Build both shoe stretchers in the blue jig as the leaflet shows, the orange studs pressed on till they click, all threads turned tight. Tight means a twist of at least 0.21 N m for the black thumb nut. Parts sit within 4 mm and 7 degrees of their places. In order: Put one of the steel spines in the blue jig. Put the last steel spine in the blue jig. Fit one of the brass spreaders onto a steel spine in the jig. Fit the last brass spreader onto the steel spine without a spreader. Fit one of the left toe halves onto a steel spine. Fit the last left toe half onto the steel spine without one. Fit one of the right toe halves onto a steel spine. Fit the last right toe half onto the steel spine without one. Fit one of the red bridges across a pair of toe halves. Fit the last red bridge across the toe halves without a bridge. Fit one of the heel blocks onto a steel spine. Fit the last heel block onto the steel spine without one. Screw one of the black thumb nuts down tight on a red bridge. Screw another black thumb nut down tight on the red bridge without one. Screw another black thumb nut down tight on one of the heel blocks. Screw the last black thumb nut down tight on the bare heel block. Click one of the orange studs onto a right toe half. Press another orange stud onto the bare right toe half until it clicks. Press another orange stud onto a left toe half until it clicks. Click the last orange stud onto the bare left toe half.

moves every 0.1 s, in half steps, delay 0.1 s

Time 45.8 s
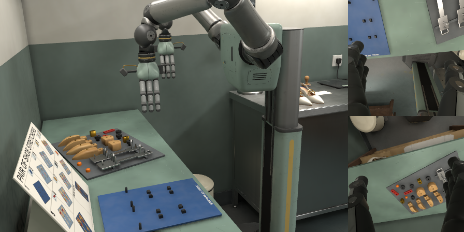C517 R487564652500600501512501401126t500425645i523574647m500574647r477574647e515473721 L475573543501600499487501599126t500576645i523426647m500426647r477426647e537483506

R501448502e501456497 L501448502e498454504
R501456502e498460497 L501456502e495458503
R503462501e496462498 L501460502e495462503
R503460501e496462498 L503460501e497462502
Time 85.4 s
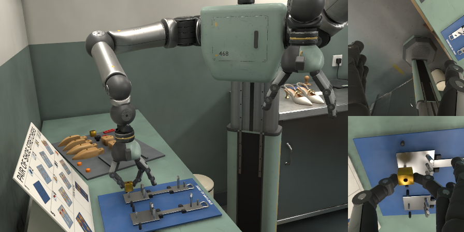C517 R458629497499600501595501530018t500481644i523578645m500517646r477578645e433524557 L572557446501600500411501545126t500576645i523426647m500426647r477426647e638467476

hold
R501498502
R501500502
R499504503
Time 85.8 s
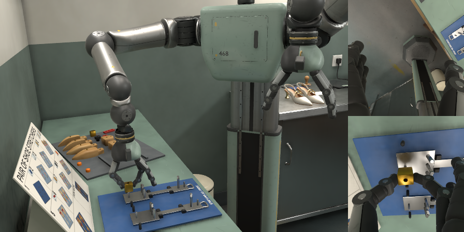C517 R458629497499600500595501530018t500481644i523578645m500517646r477578645e433524557 L572557446501600500411501545126t500576645i523426647m500426647r477426647e638468476

R499504503500498500500
R499502503
R501502502
R501502502
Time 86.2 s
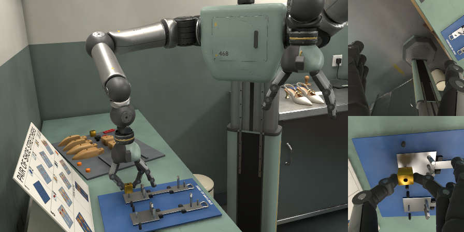C517 R457630497499600500595501531018t500481644i523578645m500517646r477578645e433525557 L572557446501600500411501545126t500576645i523426647m500426647r477426647e638468476

hold
R499500503
R499504503
R499506503
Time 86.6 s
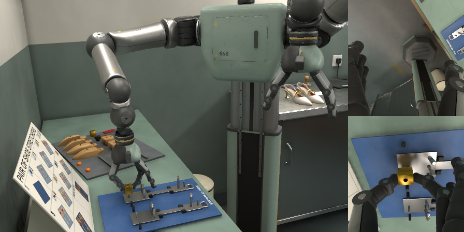C517 R457631497499600500595501531018t500481644i523578645m500517646r477578645e433525557 L572557446501600500411501545126t500576645i523426647m500426647r477426647e638468476

R501508502
R502510503
R502510503
R501508502
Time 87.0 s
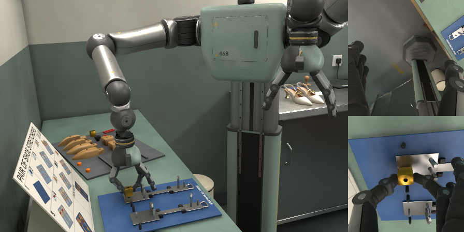C517 R457634497499600500595501531018t500481644i523578645m500517646r477578645e433526557 L572557446501600500411501545126t500576645i523426647m500426647r477426647e638468476

R501506502
R501504502
hold
hold
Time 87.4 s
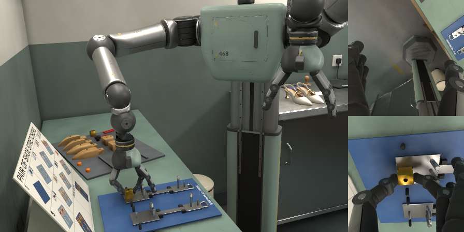C517 R457635497499600500595501531018t500481644i523578645m500517646r477578645e433527557 L572557446501600500411501545126t500576645i523426647m500426647r477426647e638468476

R501498502
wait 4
R499498503
hold
R501498504
hold
hold
R499500503t500516494m500476490
Rt500506498m500491497
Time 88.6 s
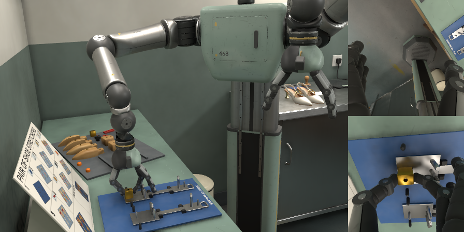C517 R457635497499600500595501531018t500481644i523578645m500517646r477578645e433527557 L572557446501600500411501545126t500576645i523426647m500426647r477426647e638468476

Rt500499500m500500501
Rm500501500
R501498502t500499500
R501494502t500499500m500500499
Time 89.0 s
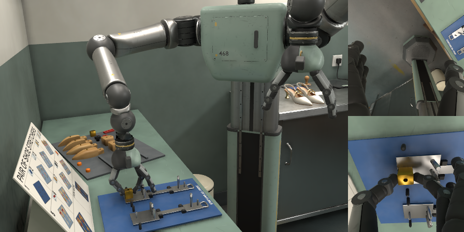C517 R457635497499600500595501531022t500479645i523578645m500519647r477578645e433527557 L572557446501600500411501545126t500576645i523426647m500426647r477426647e638468476

R501482502t500497500m500502500
R501468502t500499499m500501499
R499460506t500496499i500503499m500505499r500503499
R497462514t500496500i500514492m500505500r500513493
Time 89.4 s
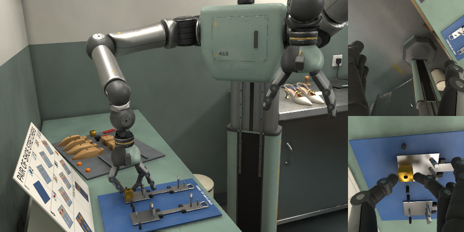C517 R457630497499600500595501531025t500477644i523578645m500520647r477578645e432524558 L572557446501600500411501545126t500576645i523426647m500426647r477426647e638468476

R488466532i500518489r500516490
R480474555502498499500i500517489r500517489e478478546
R470482576i500513491r500513491
R463488591500498500500i500508493m500501500r500509493
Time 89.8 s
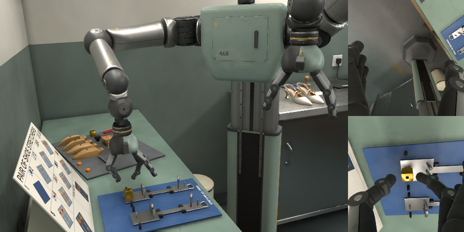C517 R454624506499600501595500532033t500474645i523595635m500525647r477595635e427520569 L572557446501600500411501545126t500576645i523426647m500426647r477426647e638467476

R458494601500498500500i500505496r500505496
R458498601500498500500i500503497r500502498
R458500599500496500500r500504496
R460500598r500503497
